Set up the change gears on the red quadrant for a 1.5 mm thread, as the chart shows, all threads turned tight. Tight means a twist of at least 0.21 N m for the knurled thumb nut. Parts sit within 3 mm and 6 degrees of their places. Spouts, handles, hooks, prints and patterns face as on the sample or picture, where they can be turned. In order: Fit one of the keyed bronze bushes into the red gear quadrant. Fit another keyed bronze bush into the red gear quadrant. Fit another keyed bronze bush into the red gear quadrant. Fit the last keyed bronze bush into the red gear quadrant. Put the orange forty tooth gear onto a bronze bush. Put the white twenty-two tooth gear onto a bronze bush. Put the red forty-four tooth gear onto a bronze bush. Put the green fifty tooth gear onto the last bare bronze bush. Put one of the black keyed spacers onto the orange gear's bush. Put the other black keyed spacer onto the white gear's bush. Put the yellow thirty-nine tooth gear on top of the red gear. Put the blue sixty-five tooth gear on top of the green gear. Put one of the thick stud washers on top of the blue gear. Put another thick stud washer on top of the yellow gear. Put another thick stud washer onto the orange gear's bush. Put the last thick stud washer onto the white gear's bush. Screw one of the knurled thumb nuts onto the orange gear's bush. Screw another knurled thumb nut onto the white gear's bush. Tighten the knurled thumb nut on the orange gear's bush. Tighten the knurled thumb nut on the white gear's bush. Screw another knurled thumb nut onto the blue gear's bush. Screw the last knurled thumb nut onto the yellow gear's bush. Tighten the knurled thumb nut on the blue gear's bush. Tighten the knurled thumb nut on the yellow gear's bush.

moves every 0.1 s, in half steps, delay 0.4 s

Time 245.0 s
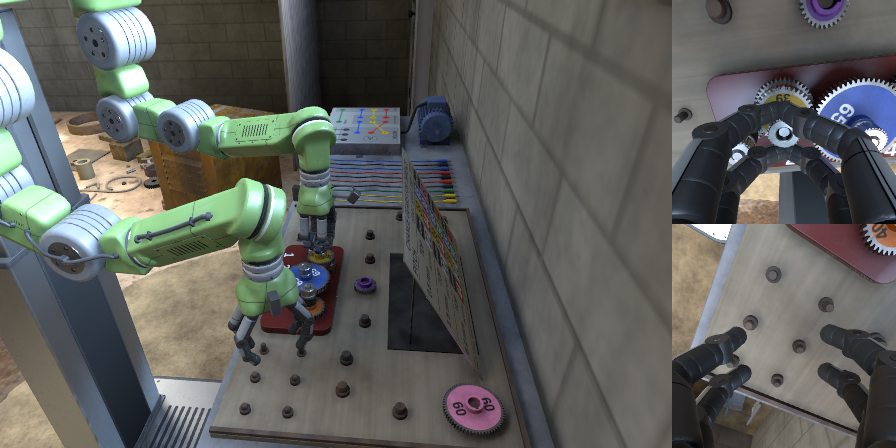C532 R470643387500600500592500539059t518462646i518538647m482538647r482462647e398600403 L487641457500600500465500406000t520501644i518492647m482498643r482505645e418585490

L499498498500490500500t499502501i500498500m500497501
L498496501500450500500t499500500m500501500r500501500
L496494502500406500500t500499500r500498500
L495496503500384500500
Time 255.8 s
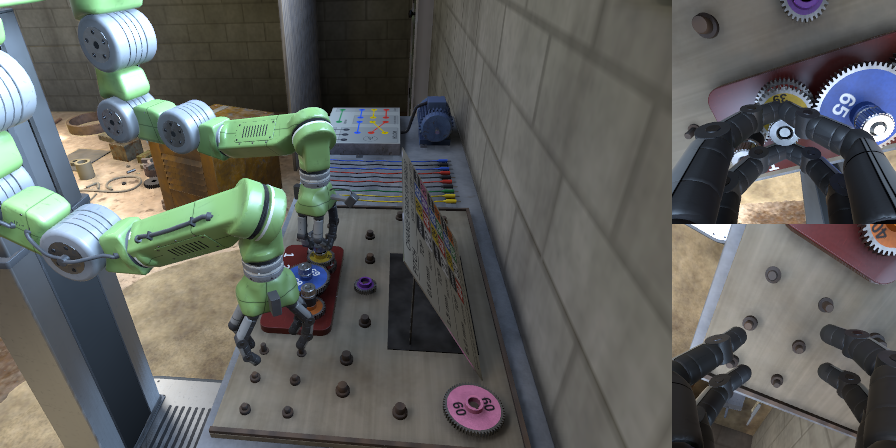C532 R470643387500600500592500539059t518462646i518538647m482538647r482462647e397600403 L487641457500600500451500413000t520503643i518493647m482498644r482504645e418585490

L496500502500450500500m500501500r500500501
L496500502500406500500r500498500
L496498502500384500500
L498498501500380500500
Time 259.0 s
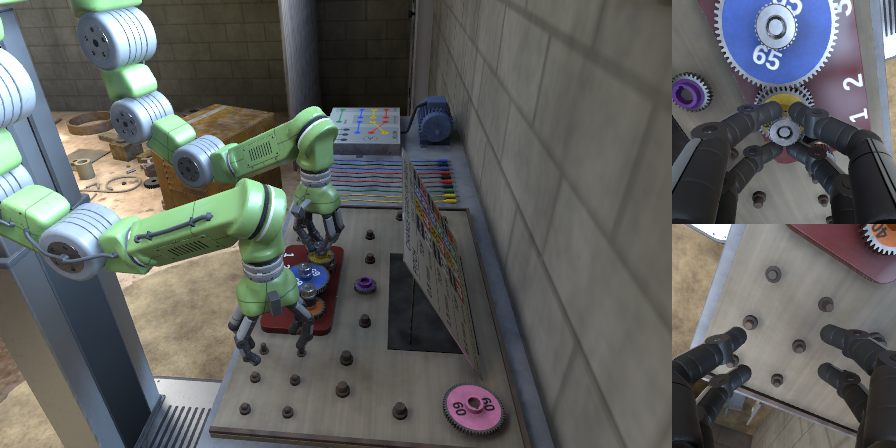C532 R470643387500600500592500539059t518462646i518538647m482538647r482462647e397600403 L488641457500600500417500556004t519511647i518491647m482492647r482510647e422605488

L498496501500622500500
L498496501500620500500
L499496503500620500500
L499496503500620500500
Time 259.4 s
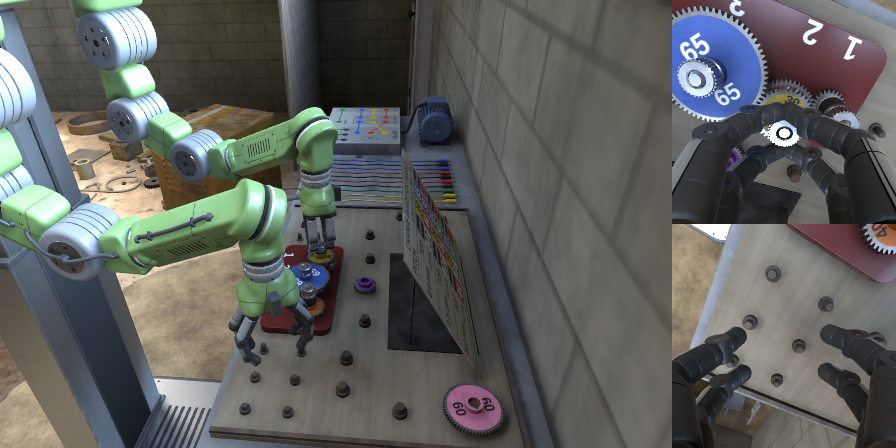C532 R471643387500600500592500539059t518462646i518538647m482538647r482462647e397600403 L487641457500600500492500600000t519504644i518494645m482496646r482506646e421601489

L498496501500620500500
L498496501500620500500
L499496503500620500500
L499496503500622500500
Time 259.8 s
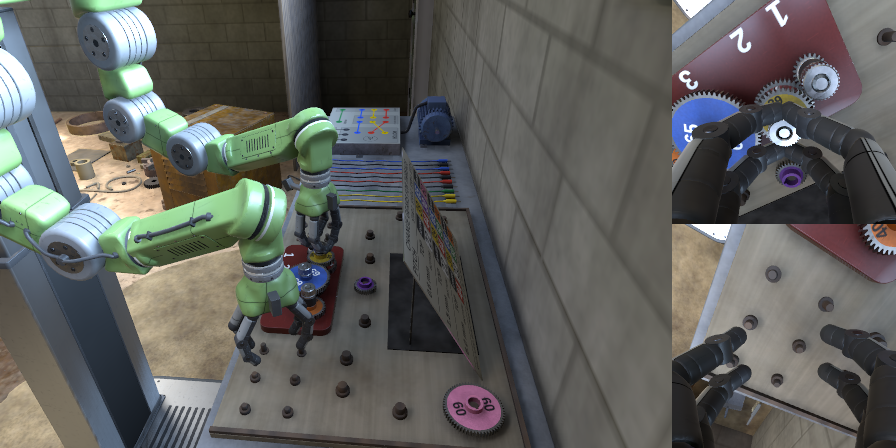C532 R470643387500600500592500539059t518462646i518538647m482538647r482462647e397600403 L487641457500600500573500569000t519504644i518494645m482496646r482506646e420598489

L498496501500622500500
L498496501500620500500
L498496501499620498500
L498496501499620498500
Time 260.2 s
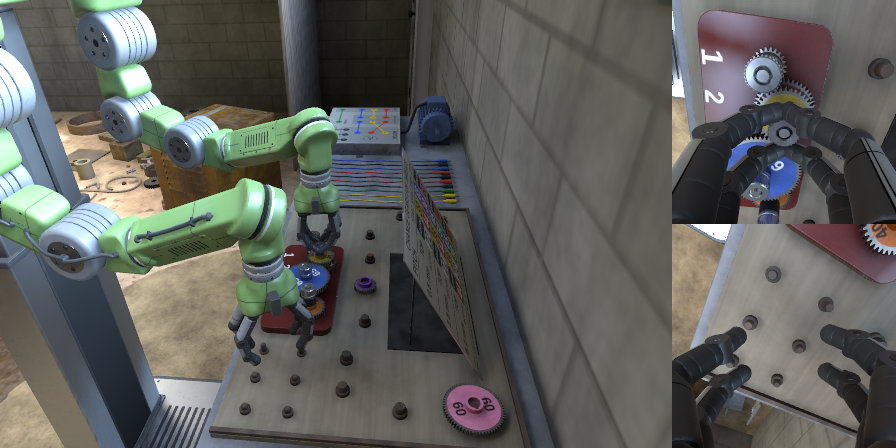C532 R470643387500600500592500539059t518462646i518538647m482538647r482462647e397600403 L487641457500600500599500487000t519504644i518494645m482496646r482506646e419594490

L498496501500620500500
L500496500500620500500i500534476m500536474r500463473
L500496500500620500500t499485491i500526484m500526482r500472482
L498496501500614500500t499500498i500507496m500506495r500492495
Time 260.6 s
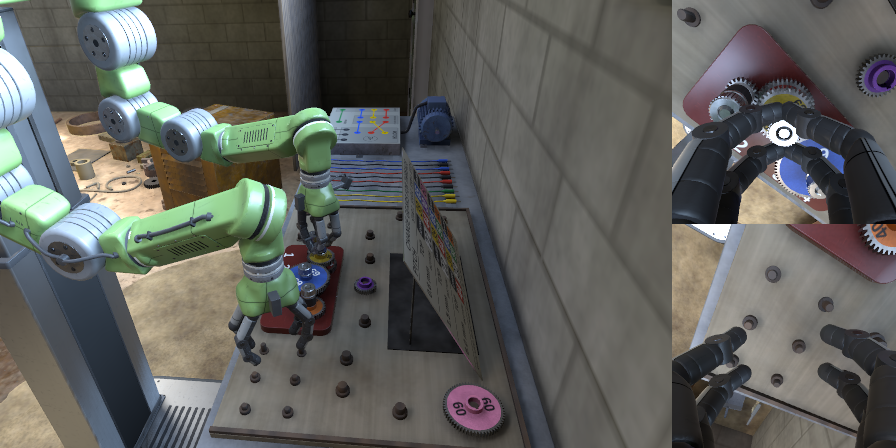C532 R470643387500600500592500539059t518462646i518538647m482538647r482462647e397600403 L487641457500600500552500414000t519504644i518494645m482496646r482506646e418590490

L498496501500572500500t499511502i500492501m500490501r500508500
Lt499511502i500490501m500489501r500510500
L498496501499504498500t499511503i500489502m500488502r500510501
Lm500491501r500508501
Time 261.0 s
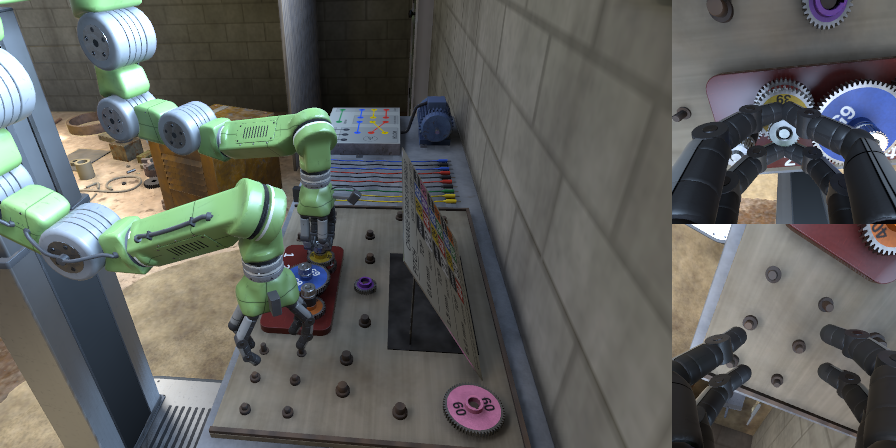C532 R470643387500600500592500539059t518462646i518538647m482538647r482462647e397600403 L487641457500600500466500406000t519504644i518494645m482496646r482506646e418586490

Lt500502500i500498500m500497500r500503500
Lt500499500r500500501
Li500501500m500502500r500499500
L498498501500472500500t500499500
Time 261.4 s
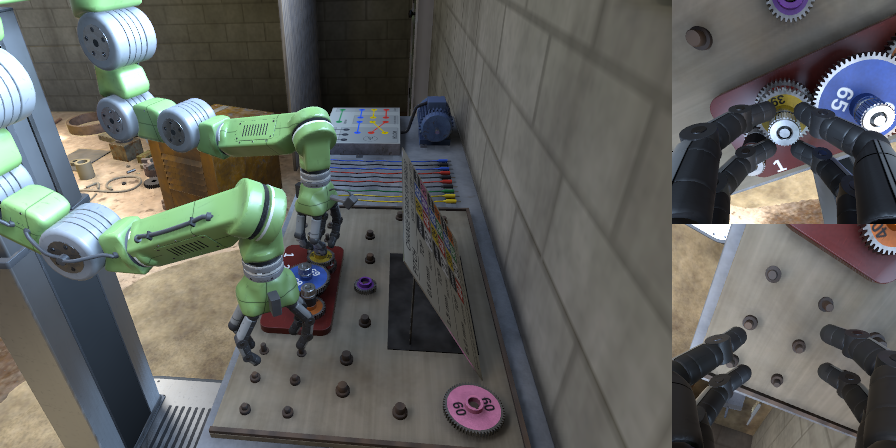C532 R470643387500600500592500539059t518462646i518538647m482538647r482462647e397600403 L488641457501600500447500415016t518516647i518484646m482485647r482515646e418584490

L497498499500426500500m500501500
L497498499500392500500
L496500502500380500500
L499500503500380500500
L499500503500380500500
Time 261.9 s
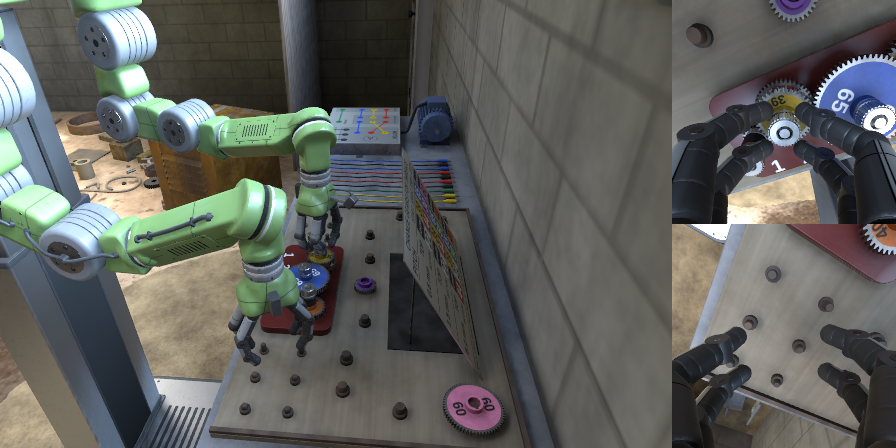C532 R470643387500600500592500539059t518462646i518538647m482538647r482462647e397600403 L487641457500600500454500411017t518516647i518483647m482484647r482517647e418585490

L498500501500380500500
L498498501500380500500
L498498501500380500500
L496498502500380500500
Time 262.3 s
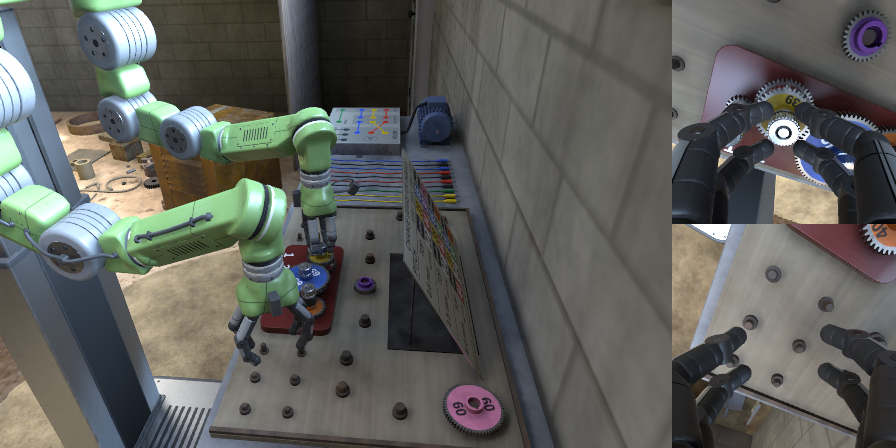C532 R470643387500600500592500539059t518462646i518538647m482538647r482462647e397600403 L487641457500600500535500406016t518516647i518484647m482484647r482516646e418589490

L498498501500380500500
L498500501500380500500
L498500501500380500500
L498498501500380500500
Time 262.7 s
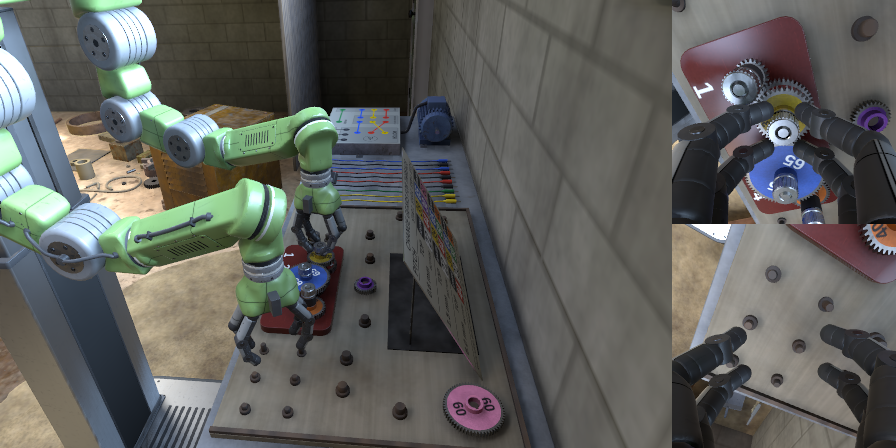C532 R470643387500600500592500539059t518462646i518538647m482538647r482462647e397600403 L487641457500600500595500468016t518516647i518484647m482484647r482516646e419593490

L498498501500380500500
L498498501500380500500
L498500501500380500500e504510498
L498500501500380500500
